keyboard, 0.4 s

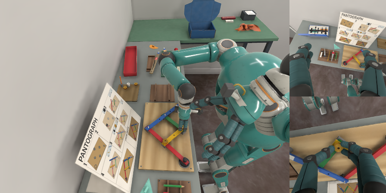R 148 751 578, 0 100 0, -18 0 -98, 14, tips 0 -16 145, 12 15 146, -12 16 147. L 121 374 278, -68 74 1, -5 -6 100, 126, tips 0 75 145, 12 -74 147, -12 -74 147. Base. Camera 809, -4 68 73, 100 6 0

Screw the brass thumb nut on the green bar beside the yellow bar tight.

R> d1 s2 e50 x14
